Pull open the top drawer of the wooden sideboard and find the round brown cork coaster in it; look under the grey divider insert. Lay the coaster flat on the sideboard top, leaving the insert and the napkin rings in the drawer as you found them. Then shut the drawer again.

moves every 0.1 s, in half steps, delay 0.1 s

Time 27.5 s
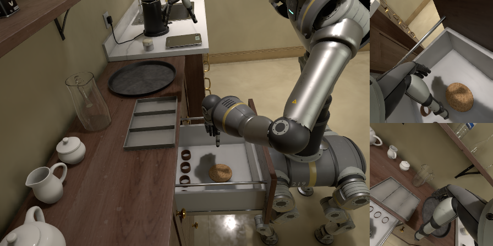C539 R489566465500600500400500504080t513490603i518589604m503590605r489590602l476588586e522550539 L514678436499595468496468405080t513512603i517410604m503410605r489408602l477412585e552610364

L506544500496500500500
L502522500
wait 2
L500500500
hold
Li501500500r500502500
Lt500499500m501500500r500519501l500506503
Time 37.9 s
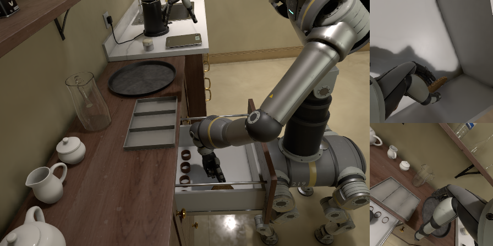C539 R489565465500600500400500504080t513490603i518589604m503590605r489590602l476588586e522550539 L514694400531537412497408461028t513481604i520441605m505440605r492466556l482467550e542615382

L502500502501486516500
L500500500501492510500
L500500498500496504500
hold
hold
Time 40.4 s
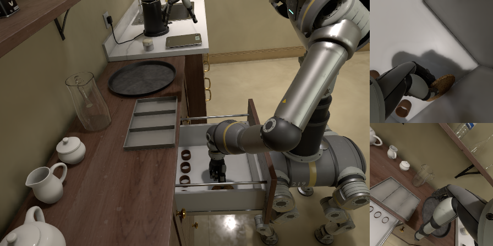C539 R489565465500600500400500504080t513490603i518589604m503590605r489590602l476588586e522550539 L514700397496554416497416446005t513470604i520452605m505453605r492467555l482467549e549613369

Lt500499500i500501500m500501500
Lt501492497i499502499m500502498r500500499l501500499
Lt501485495i499503498m499504497r500500497l501500498
Lt501483494i499505498m499506497
Lt501486495i499506498m499507497l501500498
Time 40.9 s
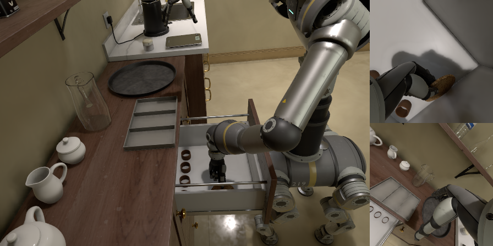C539 R489565465500600500400500504080t513490603i518589604m503590605r489590602l476588586e522550539 L514700397496554416497416446002t513469604i520453605m505454605r492466554l482467549e549613369

Li499507497r500500498l501500498
Lr500500498
Lr500500498l500500498
L500498502r500500498l500500498
L501484512
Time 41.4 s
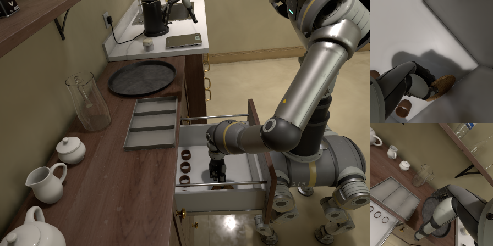C539 R489565465500600500400500504080t513490603i518589604m503590605r489590602l476588586e522550539 L514700397496554416497416446001t513468604i520454605m505455605r492467551l483467546e549613369

L502468526r500500498l500500498
L500450532500502500500e486482495
L500436532502506500500e483476491
L497416522502512500500e489464479
L497400510502518500500i498506498m500507496r500499499l500499499
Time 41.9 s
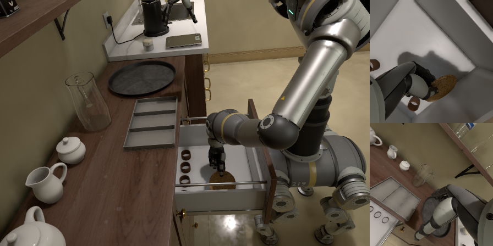C539 R489566465500600500400500504080t513490603i518589604m503590605r489590602l476588586e521550539 L514688404493555417496417445001t513468604i520454605m505455605r492467549l482467544e547609368

L496392504504520498500
L496392504504520498500
L494390504504520498500
L496390504504522498500r500499499l500499499
L494392502502522498500e493448478
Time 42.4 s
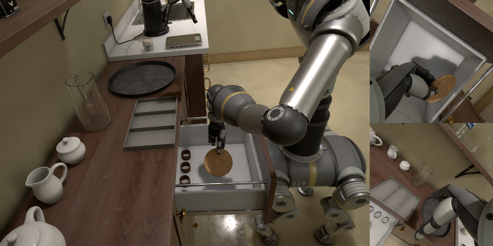C539 R489566465500600500400500504080t513490603i518589604m503590605r489590602l476588586e522550539 L512659405478558422484419444001t513468604i519453605m505455605r492466548l482466543e546597359

L490394501502522500500e493446480
L474400496502524500500
L457408487502528500500r499499500
L434432474500530500500
L416456465498532500500
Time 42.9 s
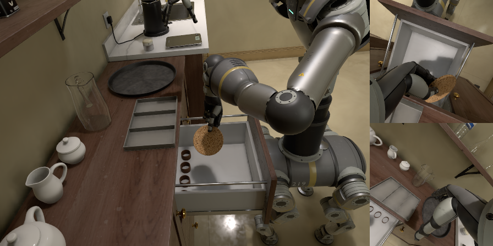C539 R489565465500600500400500504080t513490603i518589604m503590605r489590602l476588586e522550539 L505633404461560431471420447001t513468604i519453605m505455605r492465547l482465542e545584354

L405480460496530502500
L401496458496528504500
L401504456496528504500
L401504456496528504500
L403504458496528502500e483490511
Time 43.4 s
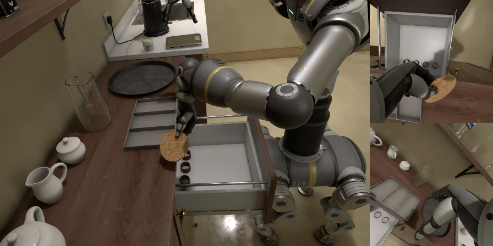C539 R489566465500600500400500504080t513490603i518589604m503590605r489590602l476588586e522550539 L479630393442557442460418459001t513468604i519453605m505455605r491464547l482465542e544580354

L403506458496528502500
L411512462496524504500
L428520469498520504500
L457528481498514502500
L482536493
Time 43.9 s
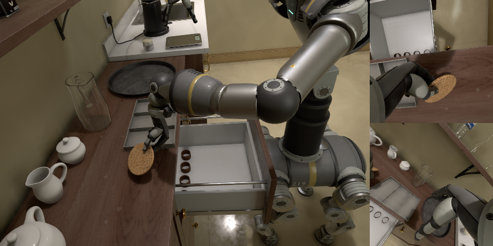C539 R489565465500600500400500504080t513490603i518589604m503590605r489590602l476588586e521550539 L456633384430555454454416470001t513468604i519453605m505455605r491464547l482465542e539579358

L496538498
L500532500
L502518500
hold
hold
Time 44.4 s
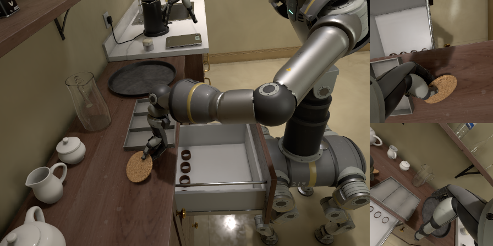C539 R489565465500600500400500504080t513490603i518589604m503590605r489590602l476588586e521550539 L454640384429554455454416471001t513468604i519453605m505455605r491464547l482465542e538583360

L504500502506500494500t500490497i499505498m499505498
L506502504509500487500t500497499i500502499m500502499
L511506507513500479500t500501500i500499500m500499500
L513512509516500473500
L509516507520500471500t500501500i500499500m500499499
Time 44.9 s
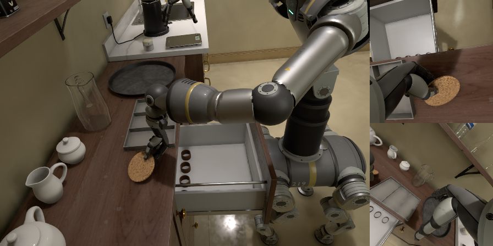C539 R489565465500600500400500504080t513490603i518589604m503590605r489590602l476588586e521550539 L457641385436565459445424465004t513469604i519452605m505453606r491464547l482465542e537582361

L504520504520500471500t500501500i500499500
L500522500520500469500t500503500i500497500m500497500
L500522500520500469500t500505500i500494500m500494500r500500501l500501502
L504514504518500473500t501505500i500494500m500493500r500503503l500502504
L512508507516500475500t501505500r500502505l500501503
